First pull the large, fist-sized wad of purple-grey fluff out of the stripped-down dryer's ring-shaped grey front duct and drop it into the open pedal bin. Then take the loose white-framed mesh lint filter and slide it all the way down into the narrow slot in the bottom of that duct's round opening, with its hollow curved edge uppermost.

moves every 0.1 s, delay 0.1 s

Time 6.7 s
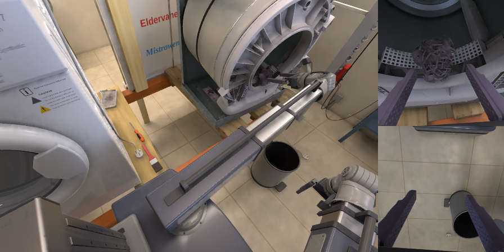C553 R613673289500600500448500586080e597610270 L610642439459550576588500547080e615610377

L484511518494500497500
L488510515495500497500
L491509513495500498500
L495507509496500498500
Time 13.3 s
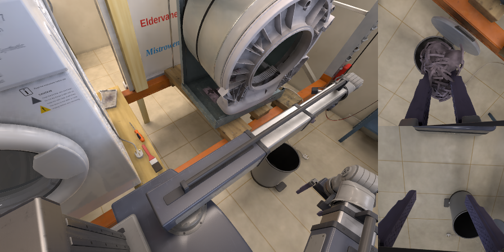C553 R613673289500600500448500586080e597610270 L656672395490599509521493597024e642610375

L515500490495494493500
L508499494497496496500
hold
hold
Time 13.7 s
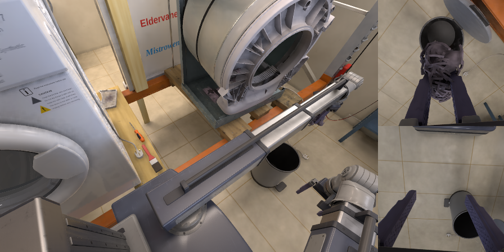C553 R613673289500600500448500586080e596610270 L663673390500600500511500599024e643610376

hold
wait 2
R500503500e500504499 L500502500e500504500
R500508500e500509499 L500507500e500509500
R499514500e500515499 L500514500e500515500
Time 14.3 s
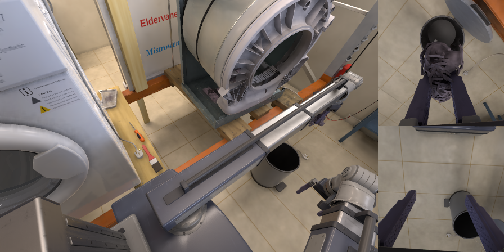C553 R613673289500600500448500586080e597610270 L663673390500600500511500599024e643610376

R499519499e500519499 L499519500e499519500
R499524499e500522499 L499523500e499522500
R500528500e501523499 L500527500e500523500
R500529500e501524500 L500529499e500524500
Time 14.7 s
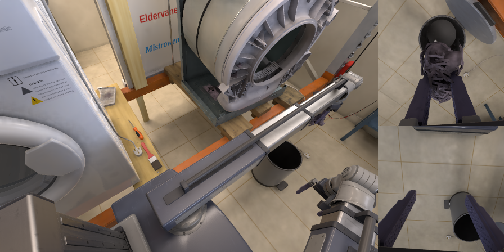C553 R613673289500600500448500586080e596611270 L663673390500600500511500599024e642611376

R500529500e500523500 L500529499e500523500
R500528499e500523499 L500528499e500523500
R500530500e500523499 L500529500e500523500
R500529500e500523499 L500529500e500523500
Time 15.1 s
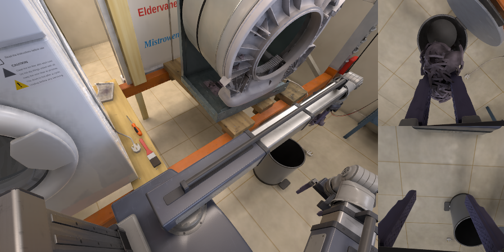C553 R613673289500600500448500586080e597611270 L663673390500600500511500599024e643611376

R499529500e500523499 L499529500e499523500
R499529499e500524499 L499529500e499524500
R500530500e500523499 L500529500e500523500
R500529500e500523500 L500529500e500523500
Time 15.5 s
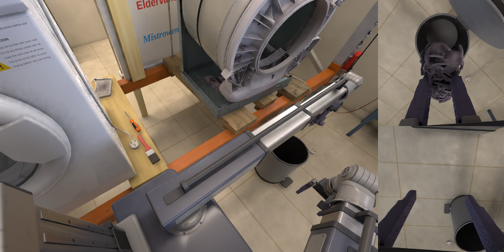C553 R613673289500600500448500586080e597611270 L663673390500600500511500599024e642611376

R500530500e500523499 L500530499e500523500
R499528499e500523499 L500528499e499523500
R500529500e500523499 L500529500e500523500
R500530500e500524499 L500529500e500524500
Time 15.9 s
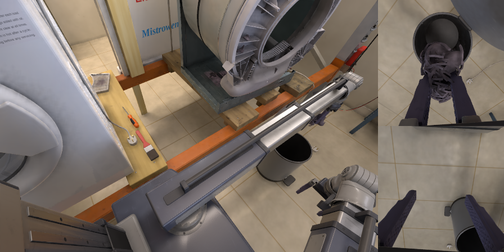C553 R613673289500600500448500586080e597610270 L663673390500600500511500599024e643610376

R500529500e500523500 L499529500e499523500
R499529499e500523499 L499528500e499523500
R500526500e500523499 L500526500e500523500
R500521500e500522499 L500521500e500522500
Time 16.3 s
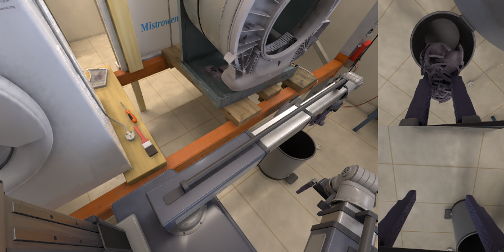C553 R613673289500600500448500586080e596611270 L663673390500600500511500599024e642611376

R500514500e500515499 L500514499e500515500
hold
hold
hold
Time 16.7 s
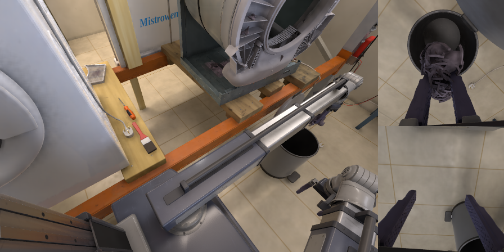C553 R613673289500600500448500586080e597610270 L663673390500600500511500599024e642610376

hold
L500499500500500500540
L500499500500500500540
L500499500500500500540
L500499500500500500540
L500499500500500500540
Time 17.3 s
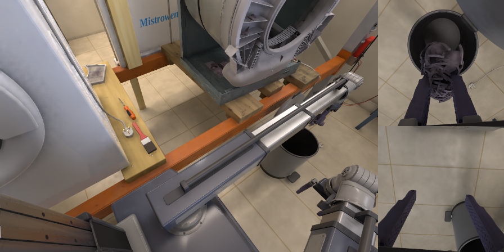C553 R613673289500600500448500586080e597610270 L663673390500600500511500599041e643610376

L499499500500500500535
hold
hold
hold
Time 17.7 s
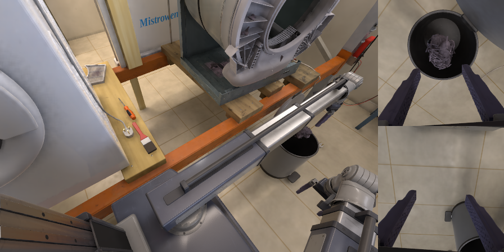C553 R613673289500600500448500586080e597610270 L663673390500600500511500599072e642610376

hold
hold
hold
hold
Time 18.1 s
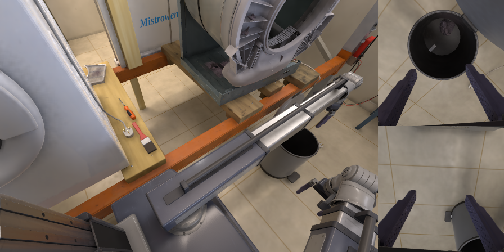C553 R613673289500600500448500586080e597610270 L663673390500600500511500599080e642610376

hold
hold
hold
L493499496500499499500
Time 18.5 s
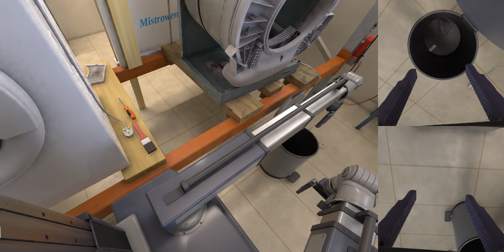C553 R613673289500600500448500586080e597610270 L663673390500600500511500599080e642610376

L485499491499498497500
L472498483498495495500
L462498477497493493500
L454497472497491492500
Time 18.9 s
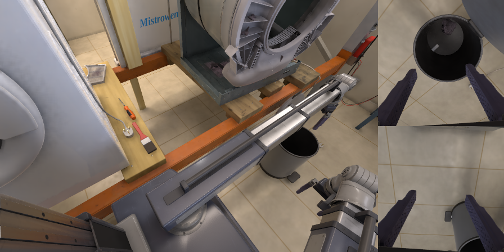C553 R613673289500600500448500586080e597610270 L653673384506600498505502600080e629610372

L451497471496490492500
L451496472496490493500
L450496473495490492500
L451495473495490492500
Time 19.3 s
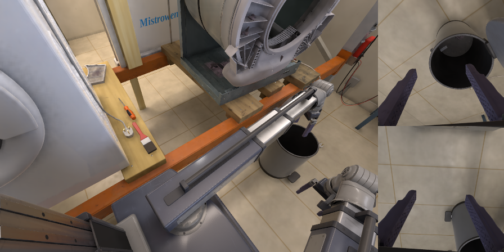C553 R613673289500600500448500586080e597610270 L636672374516599494493507600080e609610364

L449495474494489493500
L449494475494489493500
L449493478493488493500
L447493480492487493500
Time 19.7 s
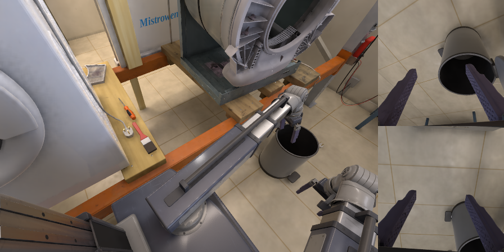C553 R613673289500600500448500586080e597610270 L612670363530595489477518596080e575610353

L447492483492487493500
L446492488491487493500
L446491495490486494500
L446491504490486495500
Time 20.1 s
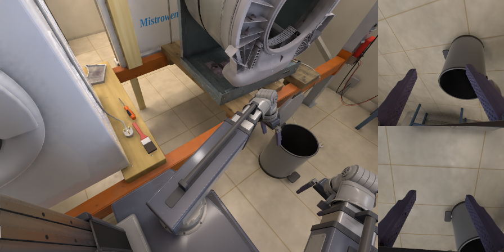C553 R613673289500600500448500586080e597610270 L590666358541590485461532586080e549610348

L448491510491486495500
L450492518492486495500
L450493523493486496500
L450495527495485497500
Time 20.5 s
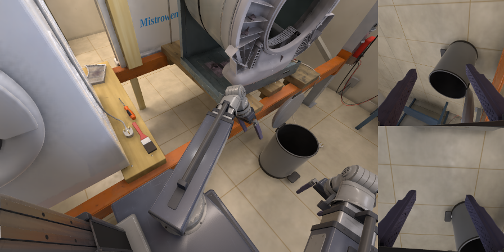C553 R614673289500600500448500586080e597610270 L572663363550585483450544574080e532610350

L451496529496485499500
L451499531498485500500
L452501533499484501500
L452502534500484503500
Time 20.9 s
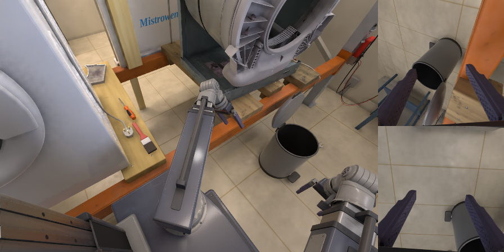C553 R614673289500600500448500586080e597610270 L552662375555583490436549560080e514610356

L452504536501484504500
L452506538502484505500
L452506538503484506500
L453507538503484507500
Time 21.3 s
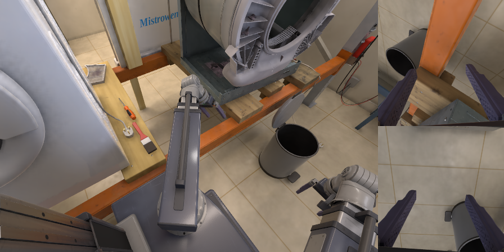C553 R614673289500600500448500586080e597610270 L529664392551586505421544542080e497610363

L453506538504484508500
L453506538504485508500
L453505538504486509500
L452505539504486509500
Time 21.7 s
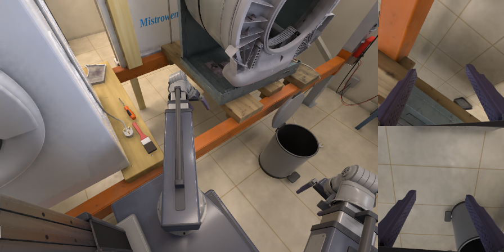C553 R614673289500600500448500586080e597610270 L513666405540590518410535528080e490610368

L452503539505486509500
L451502539505487508500
L451501538505487508500
L452500537505487508500
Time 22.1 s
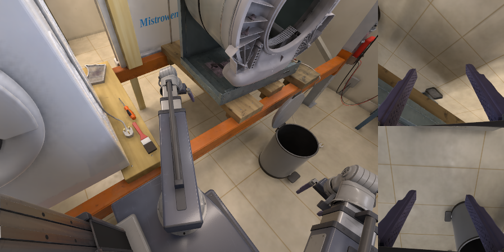C553 R614673289500600500448500586080e597610270 L493668421526592529403523512080e481610377

L451499536505487508500
L451498535505488507500
L449496535505488507500
L449495534505489507500
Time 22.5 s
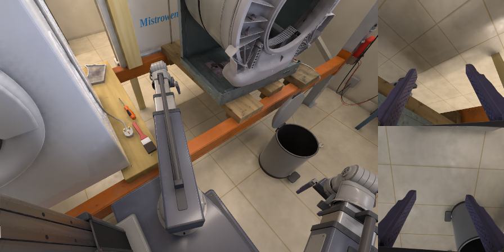C553 R614673289500600500448500586080e597610270 L473668436510592539401513496080e473610386

L449495532505489507500
L449494531505489506500
L448493530505489506500
L448492528505489506500
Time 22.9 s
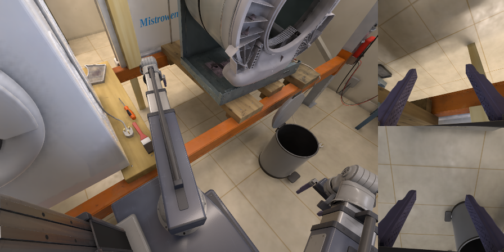C553 R614673289500600500448500586080e597610270 L449666451494589546402505479080e459610399

L447492527506489505500
L446491526506490505500
L446491524505490505500
L445491522505490505500
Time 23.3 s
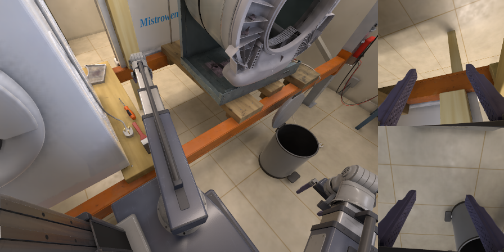C553 R614673289500600500448500586080e597610270 L429663461483585550406501467080e450610405

L444491522505490504500
L444490520505490504500
L445490518506490504500
L443489516506491504500
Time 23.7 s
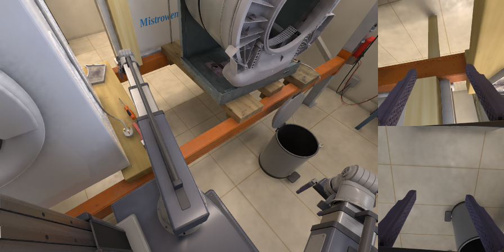C553 R614673289500600500448500586080e597610270 L406661470471580552411498454080e436610413

L443490515505491504500
L443490513505491504500
L443489512505491503500
L443489510506491503500
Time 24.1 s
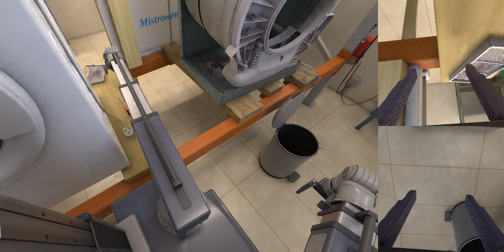C553 R614673289500600500448500586080e597610270 L383657476461575554418498443080e421610420

L442489508505492503500
L444491506504492503500
L448494505503493501500
L462501504499494498500
